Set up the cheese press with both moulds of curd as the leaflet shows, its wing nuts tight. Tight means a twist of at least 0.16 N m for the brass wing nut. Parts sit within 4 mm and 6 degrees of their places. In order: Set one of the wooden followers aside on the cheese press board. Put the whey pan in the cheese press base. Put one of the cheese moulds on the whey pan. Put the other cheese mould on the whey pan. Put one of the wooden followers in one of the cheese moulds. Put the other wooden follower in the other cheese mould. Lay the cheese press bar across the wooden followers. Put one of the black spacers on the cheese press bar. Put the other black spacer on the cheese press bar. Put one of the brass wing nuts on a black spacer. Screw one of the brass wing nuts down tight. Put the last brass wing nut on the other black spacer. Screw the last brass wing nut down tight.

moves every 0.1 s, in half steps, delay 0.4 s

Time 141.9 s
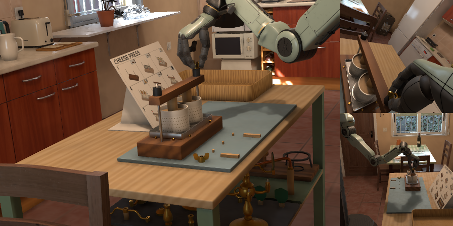C515 R512583718499600500401499483011t520538649i531567651m509569650r487549579e586566667

Rr500500497
Rr500501497
hold
R500500500499504498500r500501497
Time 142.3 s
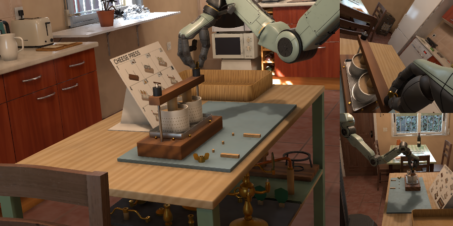C515 R512583718499600500401499483007t520541649i531566650m508568650r487549575e586567667

R500502500499526498500
R500502500502550499500r500501497
R500500500502562499500t502524491m499488494
R500502500500564500500t502527490i497488495m499486493r500501498
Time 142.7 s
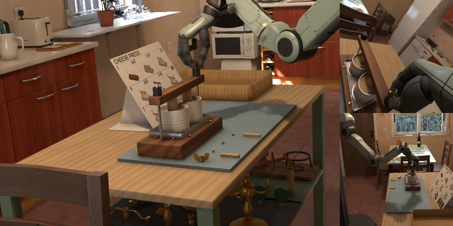C515 R512583718499600500401499484007t520541649i531566650m508568650r487550571e586567667

R500502500500562500500t503530488i497487494m499484492
R500500500500562500500t503531487i497486494
R500502500500562500500t504531487i497487494
R499502498500562500500t505528489i498489495m497484492
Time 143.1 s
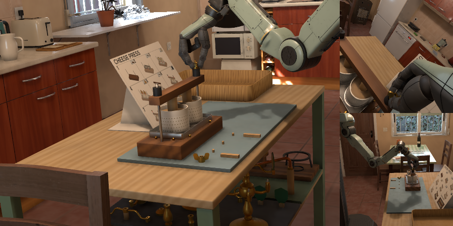C515 R512583718500600500402500521007t520541648i531566650m508568650r487551568e587572661

R497500500499562498500t507529488m496482491
R498500501499562498500t509531488i498490496m497480491
R498502501500564497500i498492497m498479490
R498502501502560499500t511531488i498494498
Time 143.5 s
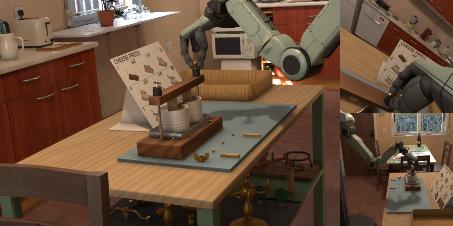C515 R512583718499600500423499563006t516541648i530564649m510570651r487551567e586577653

R500502500502536499500
R504502502499514498500t516532487i499498499m500479489
Rt518532487i500501500m500478489
R504502502t519532487m499477488
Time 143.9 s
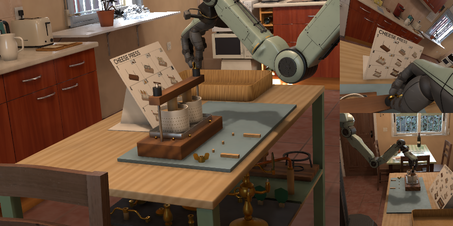C515 R511583718499600500460500592005t512541648i530560647m508572652r487551567e581577648

Rt514524492m498480491
Rt504508498m499492497
Rt499499500m499500500
hold
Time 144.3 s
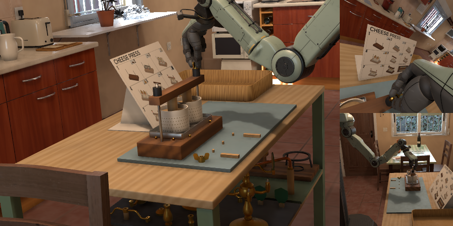C515 R511583718499600500469500595004t511542647i529558646m509573652r487551567e579577647

Rt501499500i500501500m500501500
Ri500502501
R504502502500500500500t501498500i500504501m500503500
Rt504494500i501513502m499505499r500499504
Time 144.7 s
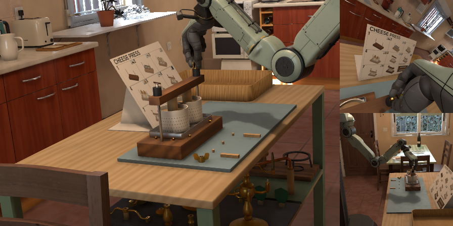C515 R511583718499600500470500595007t510540648i529558646m510574652r487551567e579576647

Rt507491500i501520502m499507497r500499506
Rt507492501i501524502m498507498r500499507
Rt504496501i501514502m499503499r500499507
R497498497t502499500i501504501r500499506
R497496497t501501500i501498500m500498500r500499504
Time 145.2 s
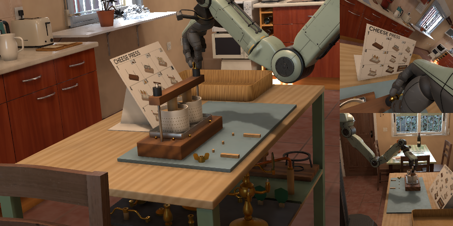C515 R511583718500600500470500596014t511537648i529563647m510578652r487551568e579577647

R499476499i500497500r500499502
R500456497t501500500
R498452486
R498462467
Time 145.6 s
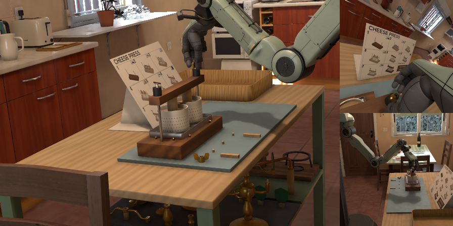C515 R511583718500600500470500595035t518530648i530584650m508583650r487549577e579577647

R500480436
R503500412
R506524407
R508546413499502498500
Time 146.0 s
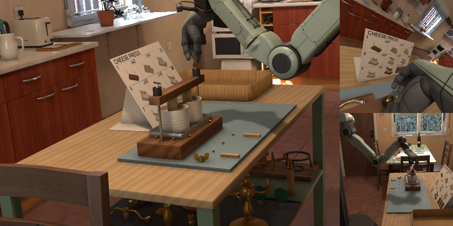C515 R511576717499600500470500595032t519531648i530581650m508582650r487548579e576574648

R509560417499504498500
R509566420499506498500
R508564418499506498500
R505560415499506498500
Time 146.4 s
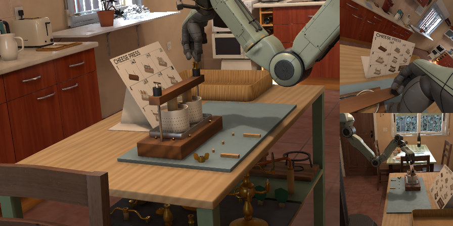C515 R512575700499600501470499595032t519530648i530581650m508582650r487548579e577579639

R500556415499508498500
R496556413499508498500
R493560416499506498500
R488564420498506501500
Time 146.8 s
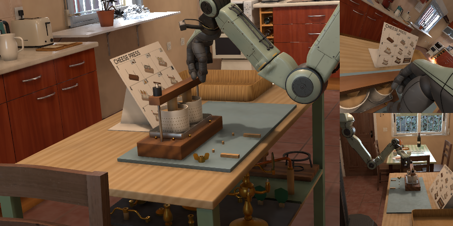C515 R514589682500600501474499597032t519530648i530581650m508582650r487548579e585588626

R487564421498506501500
R485564423499506498500
R486566424499506498500
R489566430498506501500
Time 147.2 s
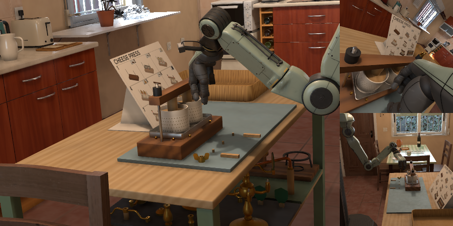C515 R513602662500600501479499598032t519530648i530581650m508582650r487548579e592593615

R493562450
R497550476
R499528493
R499510498
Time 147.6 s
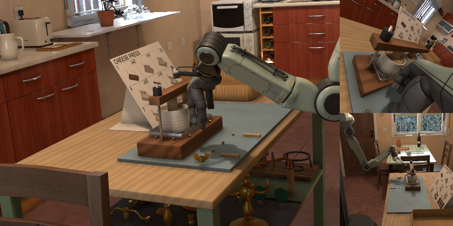C515 R510616645500600501484499599032t519530648i530581650m508582650r487548579e596595608

R500500500
hold
hold
hold
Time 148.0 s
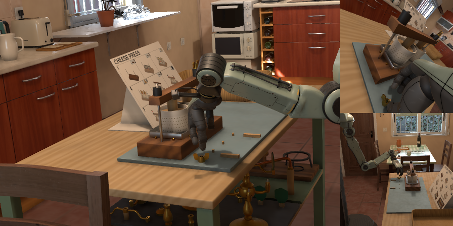C515 R509627638500600500486500599032t519530648i530581650m508582650r487548579e599597606

R501520502500504500500
R501542502502506499500
R501548502
R500540500
R500522500
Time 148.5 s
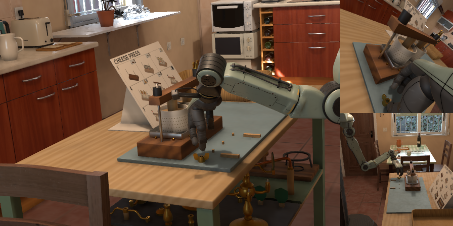C515 R509627638500600500486500599032t519530648i530581650m508582650r487548579e599597606

R500506500
hold
hold
Ri500499500m500499500
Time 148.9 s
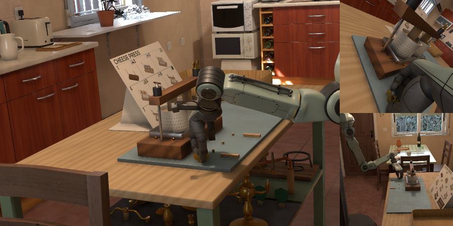C515 R509636638501600501488500599032t519530648i530581650m508582650r487548579e601597605

Rt500504500i500496500m500496500
Rm500496500
Ri500496500m500496500
Rt500503500i500496500m500496500
Rt500503500i500496500m500496500
Rt500503500i500496500m500495500
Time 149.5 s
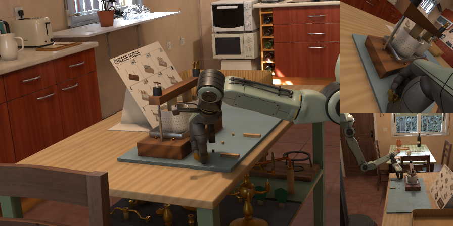C515 R509637638500600500488500599028t519532648i530579650m508579650r487548579e601597605

Rt500503500i500496500m500501500
Rt500503500i500496500
Rt500504500i500495500
Rt500499500i500495500
